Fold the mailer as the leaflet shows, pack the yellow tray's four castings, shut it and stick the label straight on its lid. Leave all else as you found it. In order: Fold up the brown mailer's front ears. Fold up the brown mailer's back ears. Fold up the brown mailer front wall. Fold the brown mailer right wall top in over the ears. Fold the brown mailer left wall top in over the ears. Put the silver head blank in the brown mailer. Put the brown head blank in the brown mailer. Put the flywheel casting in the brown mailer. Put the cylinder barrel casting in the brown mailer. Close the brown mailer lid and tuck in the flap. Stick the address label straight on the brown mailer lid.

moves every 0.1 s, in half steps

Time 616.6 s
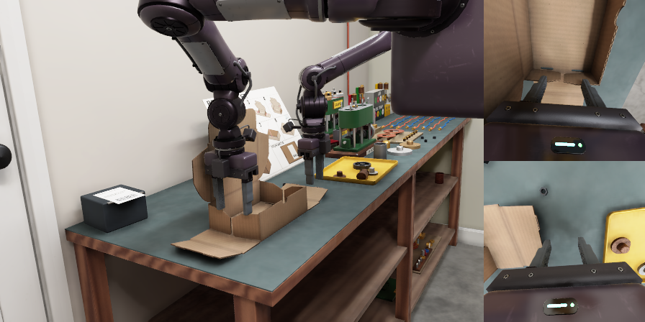C514 R547594554500600499558500581050e613490549 L491584476500600499581499441065e479479412

hold
R498498496
hold
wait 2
R496518502 L500524496501500502505
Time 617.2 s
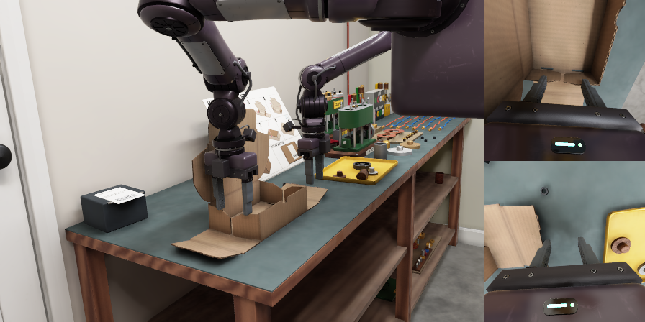C514 R547594554500600499558500581050e613490549 L491584476500600499581499441065e479479412

R492534502 L499524498
R489526492502500499500 L497524499
R485504485
R487480484
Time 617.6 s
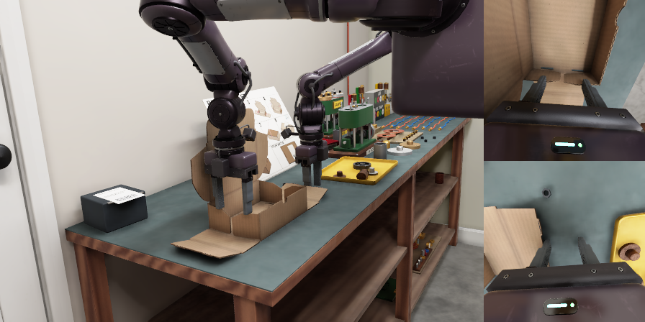C514 R545598553500600500558500581050e609493549 L491584476500600500581500441068e479479413

R486462482e496480502
R482452475e496476502
R477452469e491482500
R474460464e481486499
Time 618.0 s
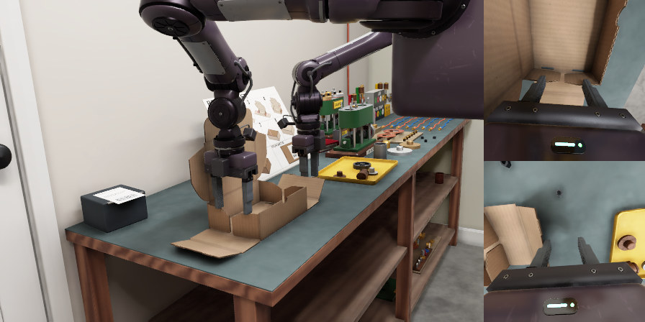C514 R543589549500600500558499581050e609489549 L491584476499600500581500441068e479479413

R470470459
R469480458
R469492458
R473504462
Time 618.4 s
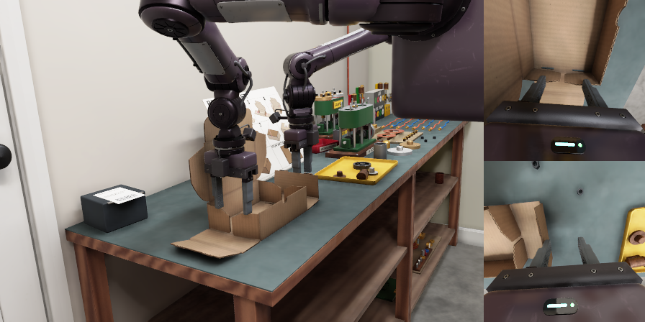C514 R537584541500600500558499581050e603488548 L491584476499600500581501441069e479480412

R480516470
R493534490
R504548507
R514552518
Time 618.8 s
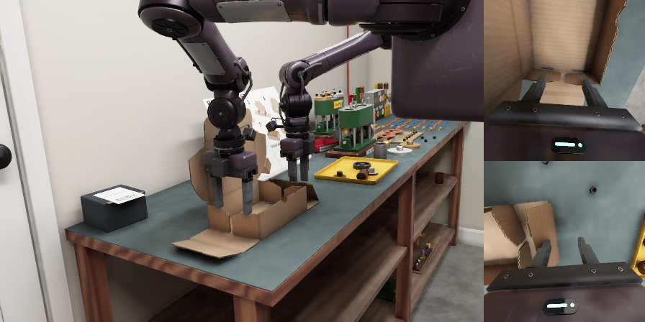C514 R534591538500600500558500581050e600491547 L491584476499600500581501441069e479480412

R516552521
R503536519
R491520514
R487512505
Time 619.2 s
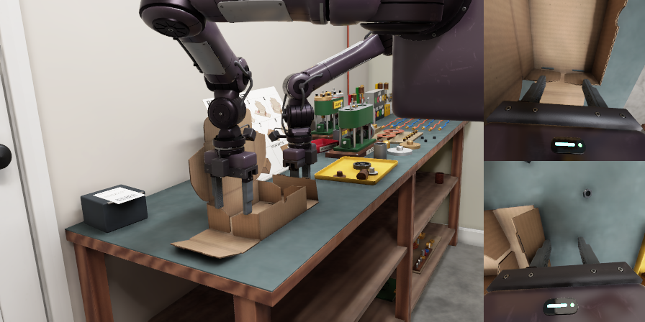C514 R536598543500600500558500581050e600495547 L491584476499600500581501441068e479480412

hold
hold
hold
R490498494e489494497 L503528494
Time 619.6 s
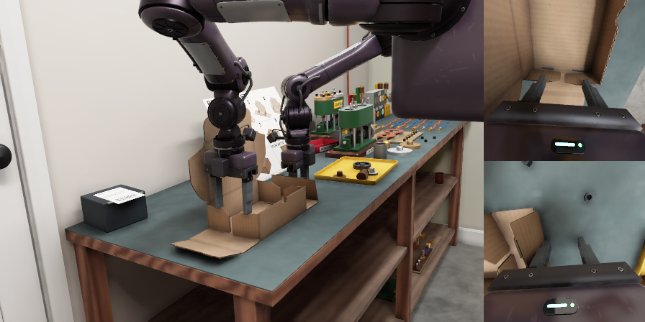C514 R535599543500600500558500581050e599495546 L491584476499600500581501441068e479480412

R483496489500498500500 L505532493
R482490487
R485480485
R483468480
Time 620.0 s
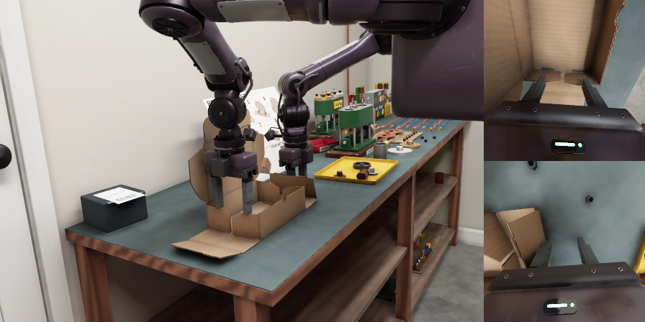C514 R534596542501600501558498582049e598493546 L491584476499600499581501441068e479479412

R480460474
R476460467 L504532495
R471464463500500504500
R462470466507500517500
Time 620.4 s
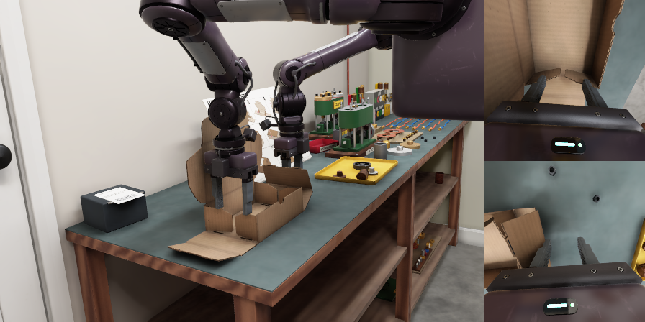C514 R529588538499600503558499582049e596490546 L491584476499600499581500441069e479479412

R454478472515498528500
R450484474519498533500e511496503
R450490474519500531500
R466498479512500519500
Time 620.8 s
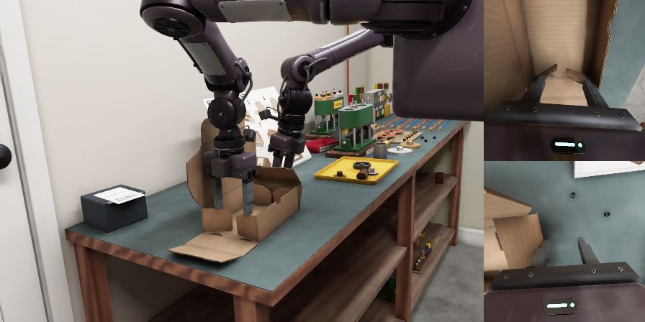C514 R520584533478596516558500582050e599489547 L491584475500600499581500441071e479480413

hold
hold
hold
R497500499 L498528492503494501500
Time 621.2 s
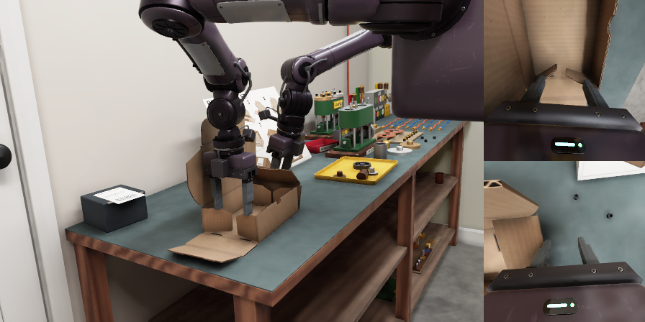C514 R519584533476596517558500582050e599490547 L491584475500600499581499442070e479480413

L493528486503488501500
L488528481503486501500
L484528479501486502500
L488528481500490500500
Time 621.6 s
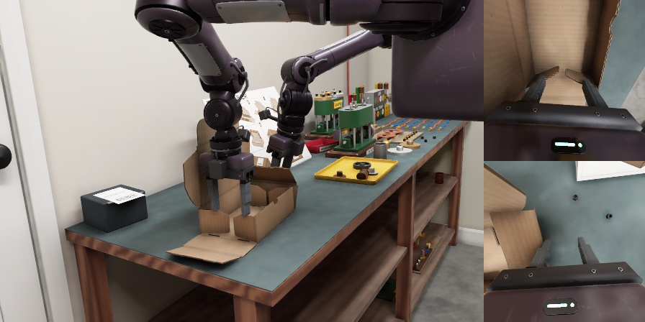C514 R519584533476596517558500582050e599490547 L489584474500600500585500448069e478480410

L493528486
hold
hold
R488500499500484500500 L500528496
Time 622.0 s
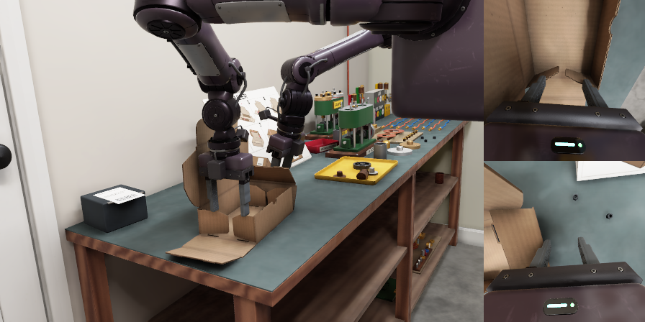C514 R519584533476596517556500583050e599490547 L489584474501600500586500448069e478480409

R475498500500470500500 L503528501
R466498495500478500500
R462500488 L502528499
R461500487
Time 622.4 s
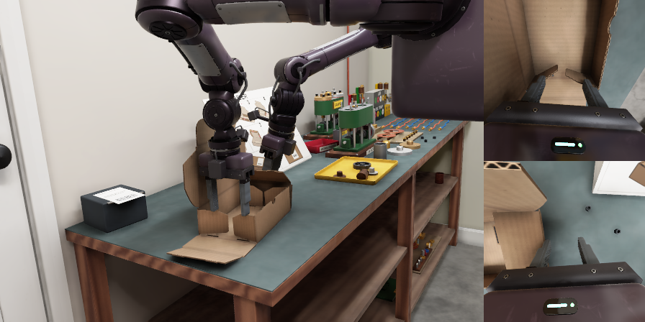C514 R512584532474596513545500589050e596489546 L489584474500600500586499450070e478480410

R462502488
R476502492
hold
hold
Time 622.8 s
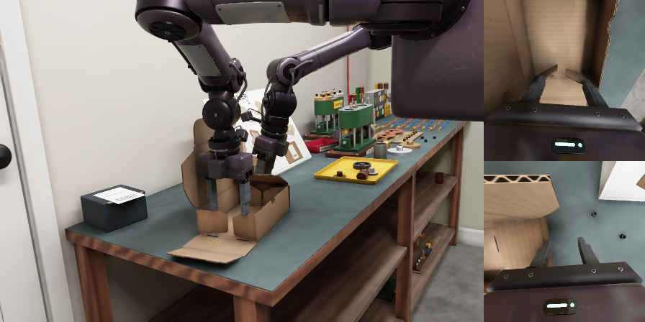C514 R508584531474596513545500589050e591490544 L489584474500600500587499450070e478480410

R492486497506496515500e518490509 L504528495501502502506
R486472496512492527500
R484466491515494533500
R481472481514498535500 L505528497
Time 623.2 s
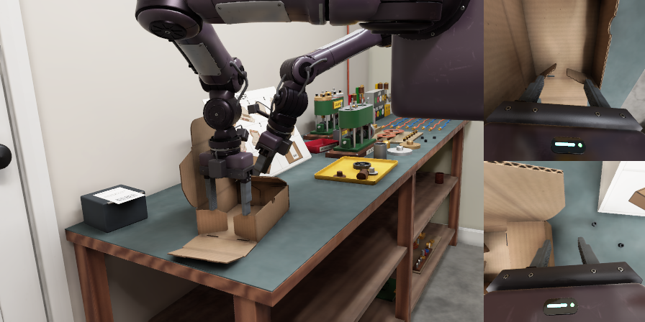C514 R506579530456587520541499591050e597489546 L489584475500600500586500450075e478480410

R475488470514500535500 L503530494
R471502463514502531500
R470510459509502522500
R468516460506500515500e468518487
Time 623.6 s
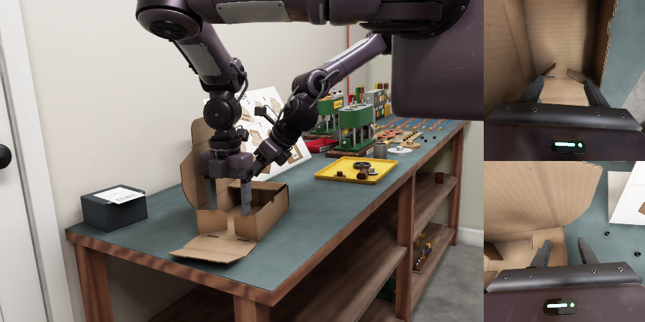C514 R500579522440575528542500591050e598493546 L489584475500600500586500449075e478480410

R476524472e470516486
R486532487e478516489
R494538501e487514493
R499538512e496512497
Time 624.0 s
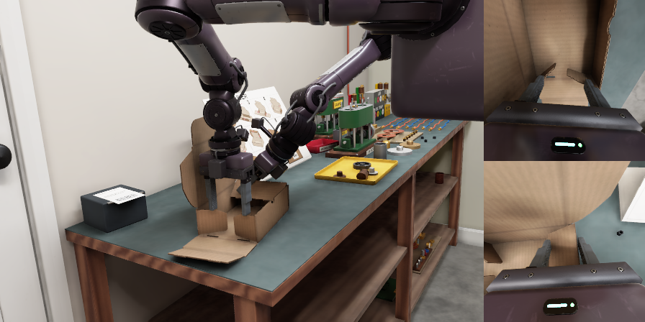C514 R497587520438573528542500591050e593497544 L489584475500600500586500449075e478480410

R506530520e504508500
R509522522e508504503
R508512516
hold
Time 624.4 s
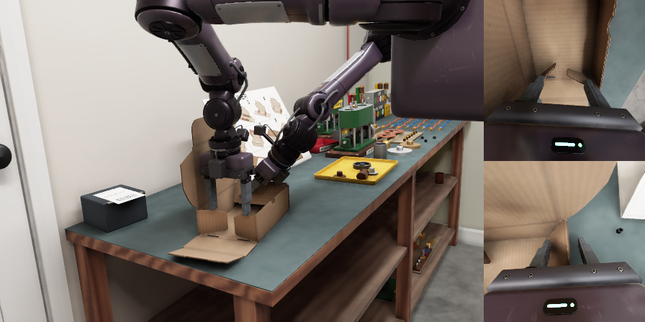C514 R498590523438573528541501591050e595498544 L489584475500600500586500449075e478480410

hold
hold
R502500504502500499460
R502500504502500499460
R502500504502502499460
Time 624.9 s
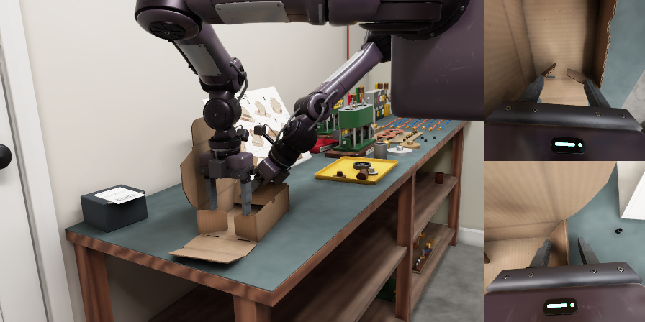C514 R498590523438573528541500591050e595498544 L489584475500600500586500449075e478480410

hold
R500498504500500500470
hold
hold
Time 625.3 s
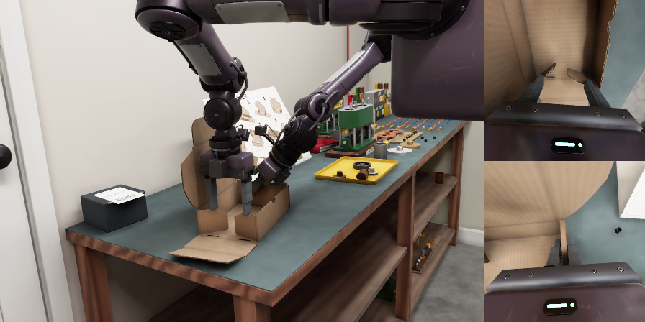C514 R499591523438573528541500591010e595498544 L489584475500600500586500449075e478480410

R497496499
hold
hold
hold
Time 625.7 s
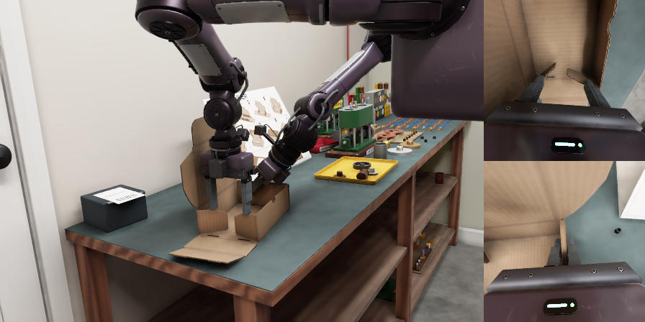C514 R499591523438573528541500591010e595498544 L489584475500600500586500449075e478480410

hold
R496506497 L502524490
R495514496501498502500 L502518490
R495520496
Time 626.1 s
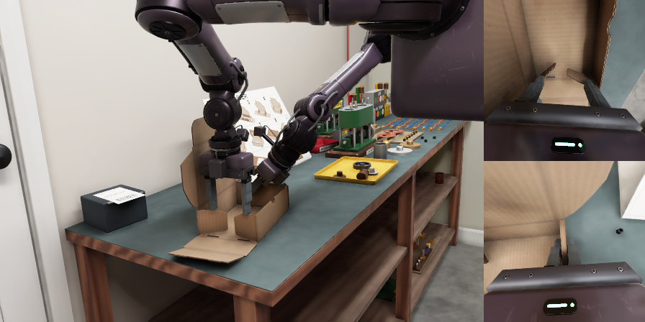C514 R498591523437573527540501592010e595498544 L489584475500600500586500450076e478480410

R498526496502500499500 L503518492500500500500
R503532496
R504536498 L502518495
R504534498
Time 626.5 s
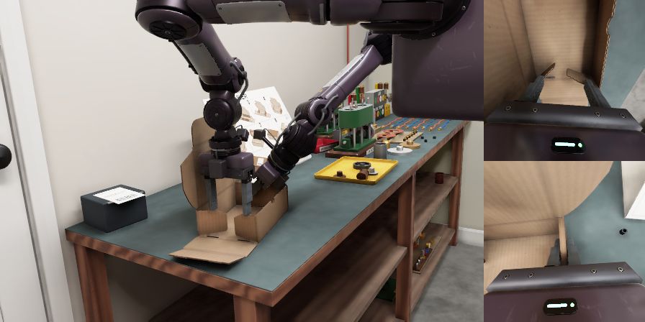C514 R497593523436572527539501592009e594499544 L489584474500600500587500450076e478480410

R504536500
R504538500
R504540500e484512491
R504540500
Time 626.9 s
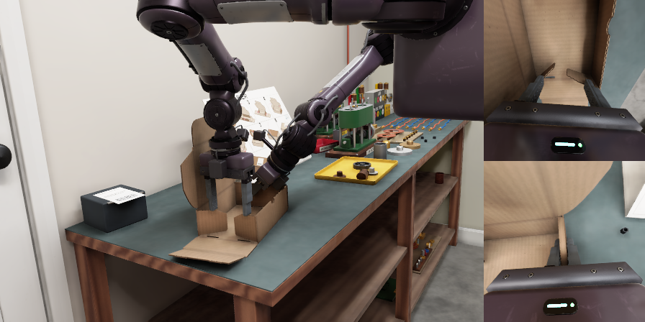C514 R497594523437573527540501592010e593499543 L489584474500600500587500450076e478481410

R504542500
hold
hold
R504542500
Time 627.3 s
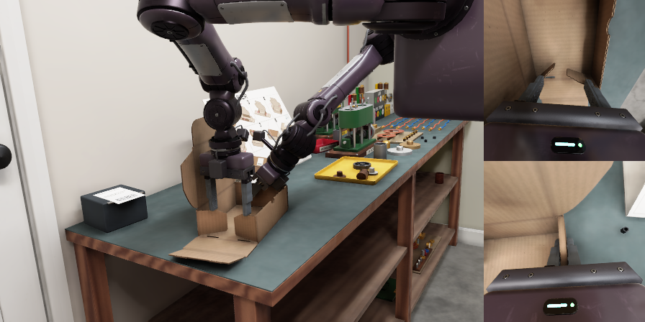C514 R497594523437573526540501592010e593499543 L489584474500600500587500450076e478481410

R504544498
hold
hold
R502542499503502501526
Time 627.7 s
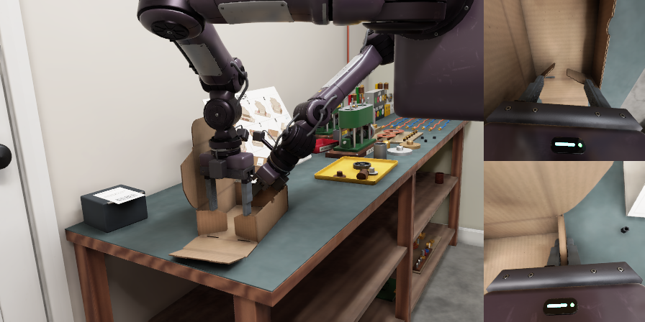C514 R497594523438574526540501592010e593499543 L489584474500600500587500450076e478481410

hold
hold
hold
hold
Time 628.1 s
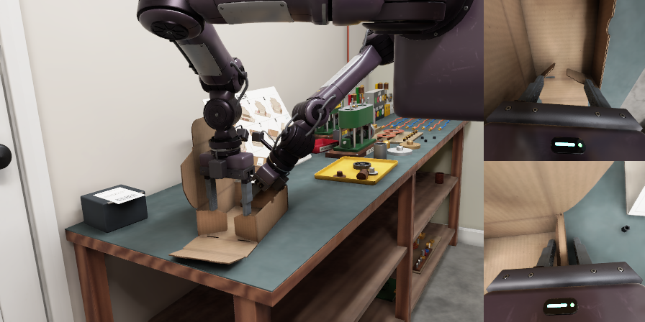C514 R498595523439575526540501592036e593500543 L489584474500600500587500450076e478481410

hold
hold
R500538500
hold
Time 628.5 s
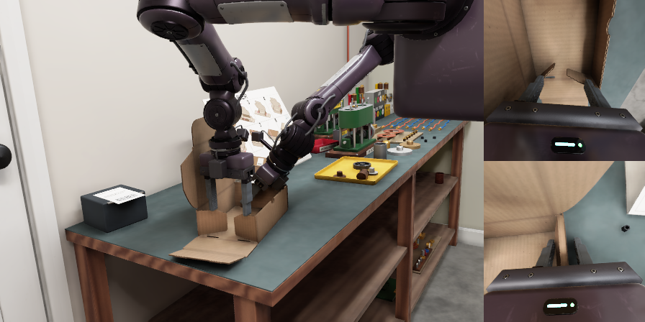C514 R498595523440576525540501592036e593500543 L489584474500600500587500450076e478481410

hold
R497518499505498506473
R496500500
R494490501506498508500
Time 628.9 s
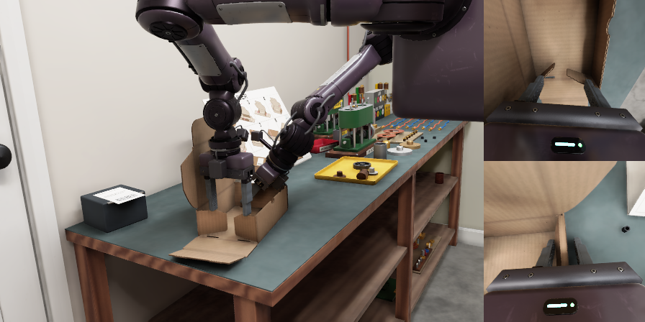C514 R497594522440576525539500592036e593499543 L489584474500600500587500450076e478481410

R496484500
R499488498
hold
R499494498 L501518488
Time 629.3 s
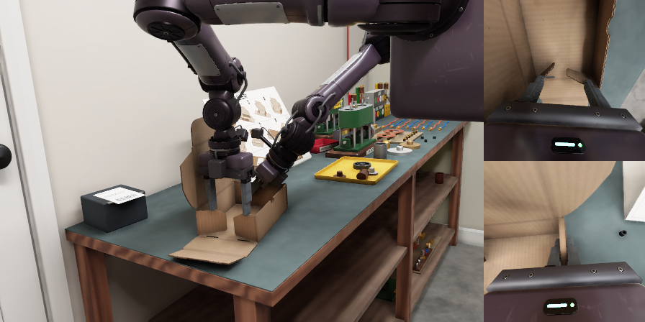C514 R497592523438574526538499592009e594498544 L489584474500600500587500450076e478480410

L501518484
L500518482
hold
hold
